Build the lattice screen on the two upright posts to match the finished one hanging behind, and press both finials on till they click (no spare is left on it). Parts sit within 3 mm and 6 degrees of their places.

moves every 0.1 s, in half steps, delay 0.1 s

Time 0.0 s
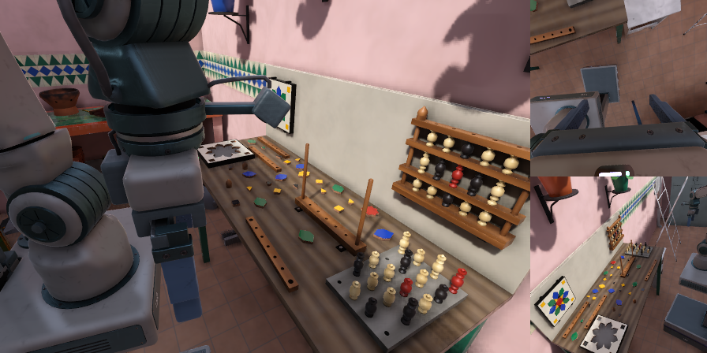C528 R480550300501600500529500404110e405468338

hold
B502500505
B508500519
B516501538
B523501554
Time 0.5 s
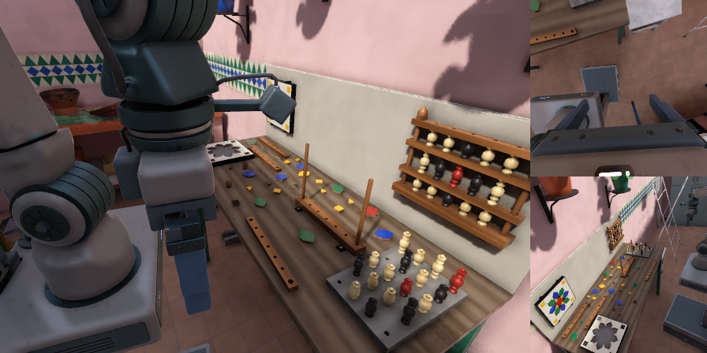C528 R483550303501600500532500405110e406468339

R503500504 B527502562
R501500503 B528502563
B526501559
B521501548
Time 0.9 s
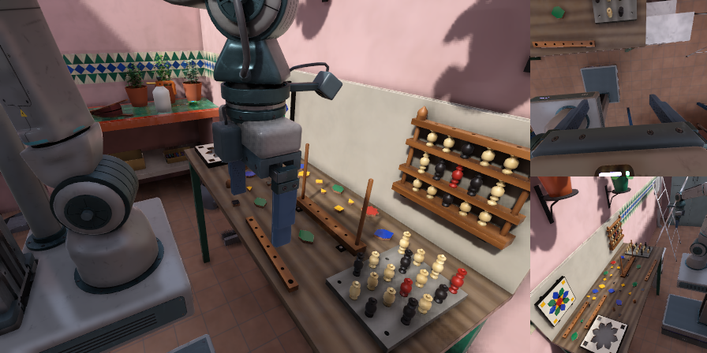C528 R500550324501600500549500413110e416468344

B515501534
B507500517
R498500496
hold
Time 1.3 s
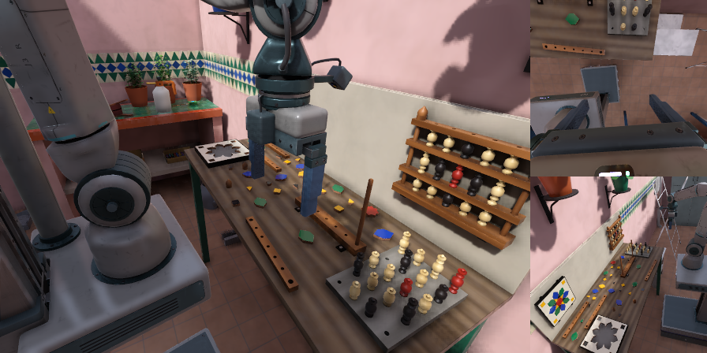C528 R506550334501600500557499418110e422468348

hold
hold
hold
hold
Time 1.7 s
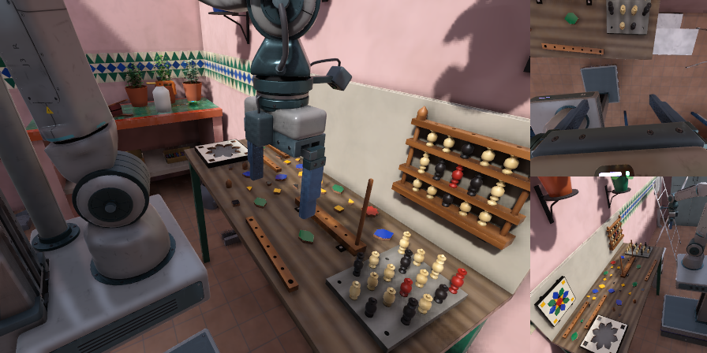C528 R505550333501600500556500417110e422468347

E495498
E474492
E442482
E410472
E391466
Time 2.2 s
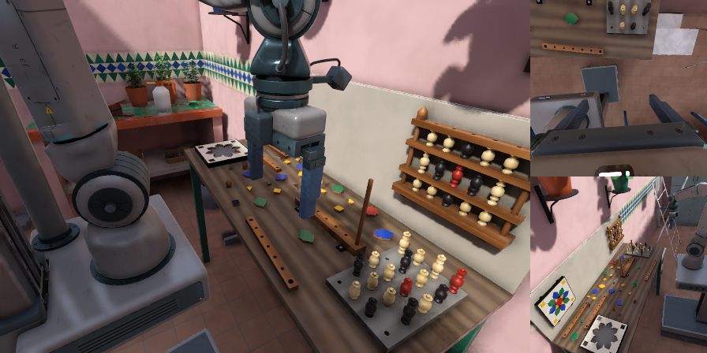C528 R505550333501600500556500417110e422468347

E392466
E412472
E446483
hold
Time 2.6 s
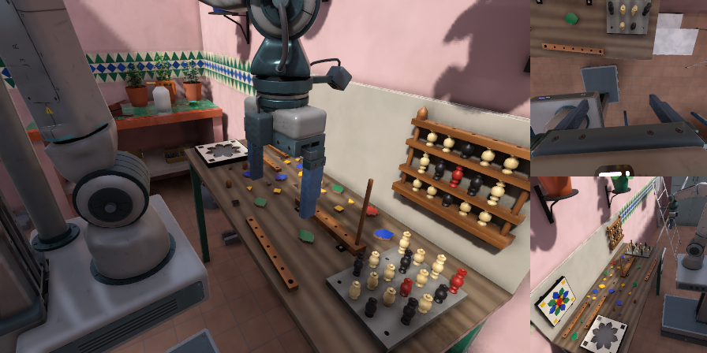C528 R506550333501600500556500417110e422468347

hold
hold
hold
hold
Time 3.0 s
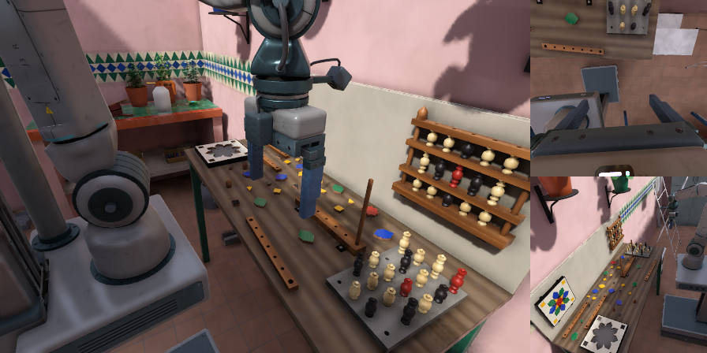C528 R506550333501600500556500417110e422468347

hold
R508508503500500498497
R520520504502502498490
R537536510502502496500
R553550514505502492490
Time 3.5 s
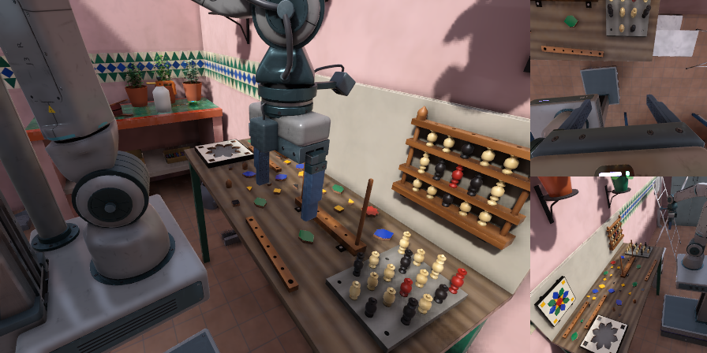C528 R508553334502600501556500417100e424468348

R563564517505504491500
R568570518505504489490
R574572520505504489500
R574572520507504489490
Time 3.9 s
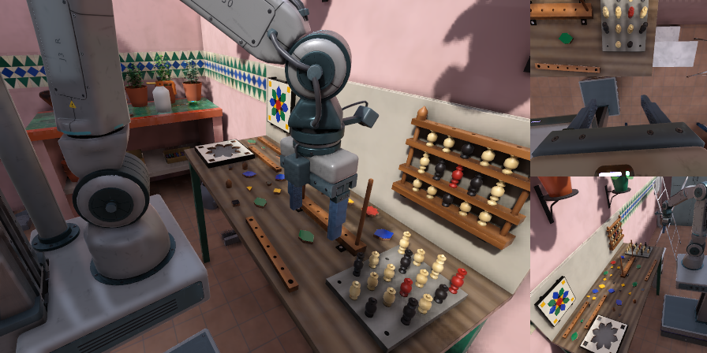C528 R522567338509600505554499416080e440467354

R574572518507504489500
R574572518505504489491
R572574520505504489500
R572574520507504489490
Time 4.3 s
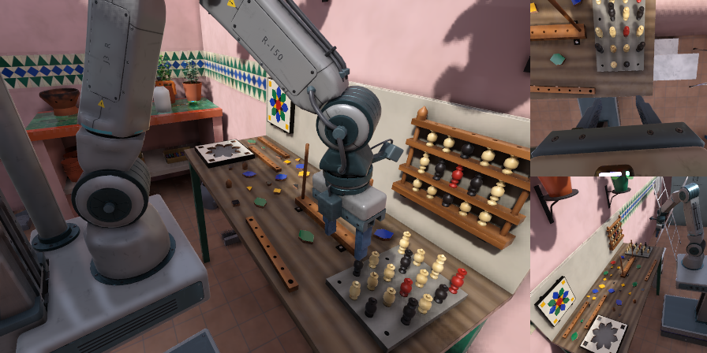C528 R538583342516598509551499414061e461472360

R574572518507506489500
R574572520508504487490
R574572522508504487500
R574570520507504489495
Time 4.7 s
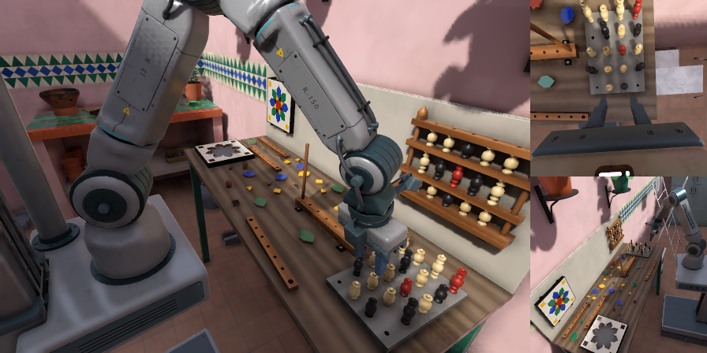C528 R556601347525596514548500412041e483482361

R570562518505504491500
R563552517503502492500
R545536513
R529520509
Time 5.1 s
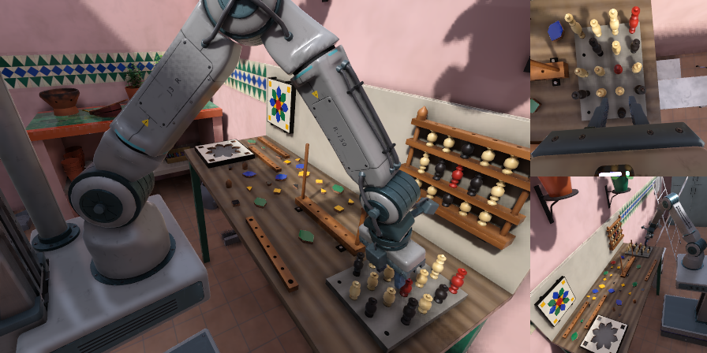C528 R568612350529594515547500412036e494490359

R513506506
R504500502
hold
hold
hold
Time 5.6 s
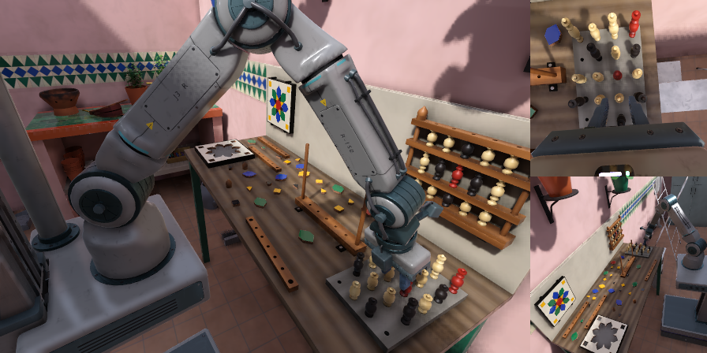C528 R571613351530594516547500412036e497493359

R500500500
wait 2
R502508500
R502520500
R502538500502502498500
R502552502e528528485
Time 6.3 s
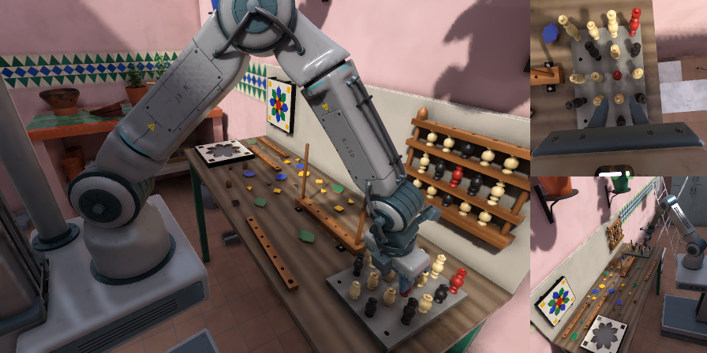C528 R571616351530594516546500411036e498494359

R502560502e532534485
R502558502
R500542500
R498526498
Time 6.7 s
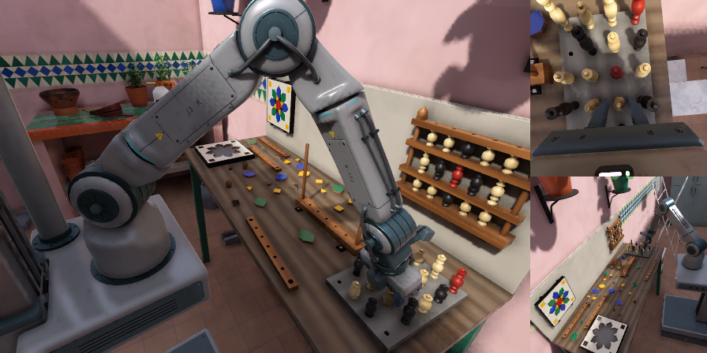C528 R572628351531594516546500411036e504501355

hold
R500504500
hold
R500500502500498500464
hold
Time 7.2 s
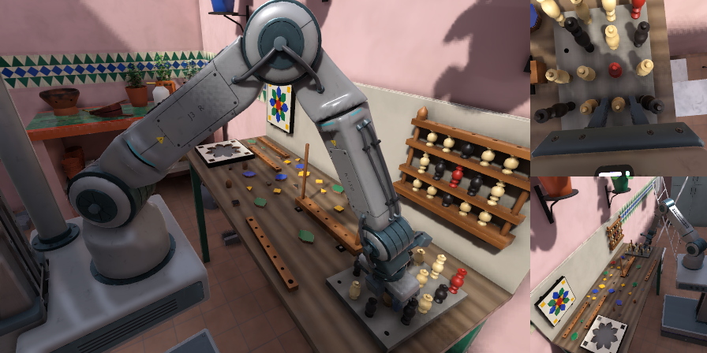C528 R571631351531594516546500411036e506503353

hold
hold
R500492500
R500478498
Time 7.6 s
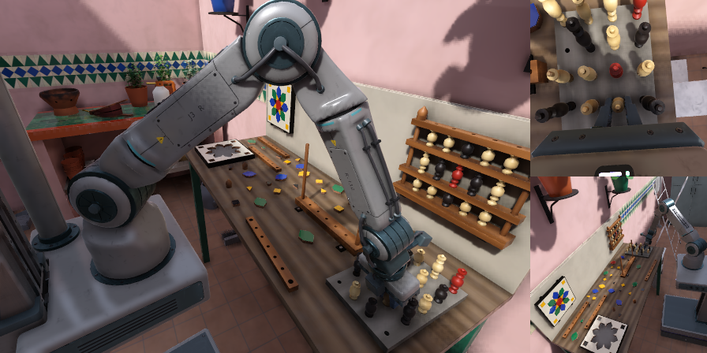C528 R571631352531594517547500411021e506503353

R500456500500506500500
R500428500500516500500
R498410504498526500500
R491402511498532500500
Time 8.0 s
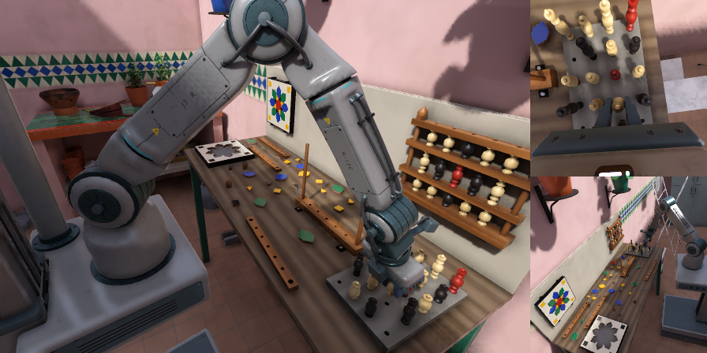C528 R571619351532594514539500408021e501497357

R477426530500534502500
R454470553500534502500
R440506570498534500500
R433524577498532500500
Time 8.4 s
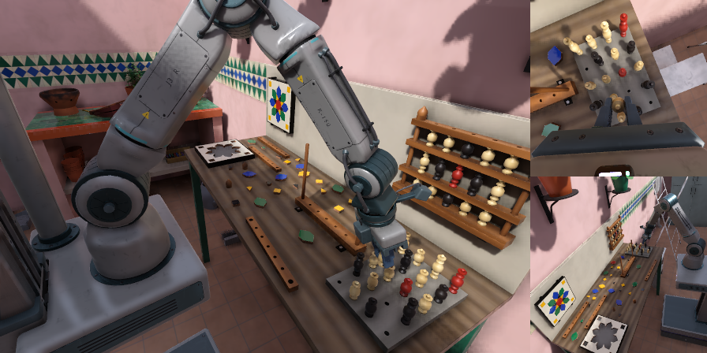C528 R564607360534594505515500401021e489488371

R433532581500532500500
R438534584500532500500
R454534587500534502500
R473532596500534502500e458550642
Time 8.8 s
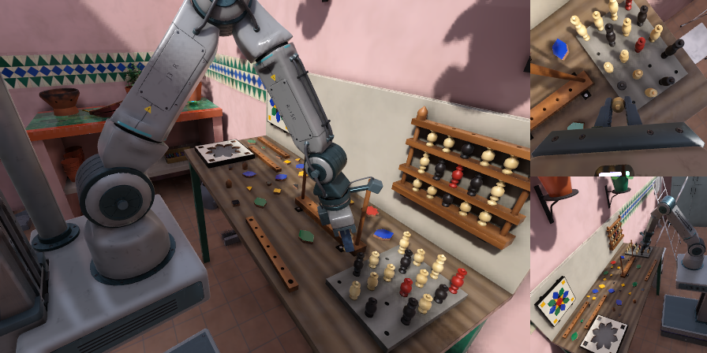C528 R551614378534594497491500400021e481487387

R499528599498534500500
R527524598498532498500
R545522583500524498500
R553520564500514500500
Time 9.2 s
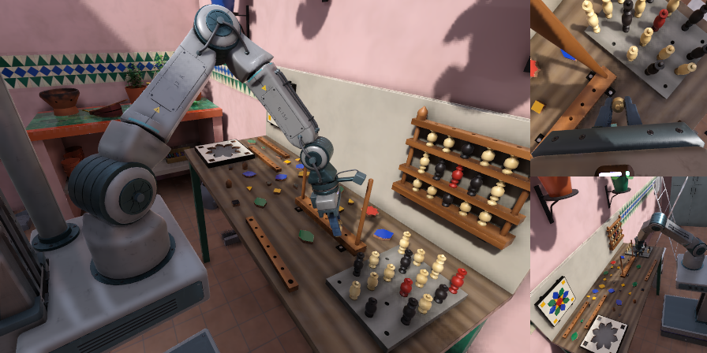C528 R552620399532594488467499406021e472502417

R548518542502506500500
R537514526
R523510513
R510510503500500500500
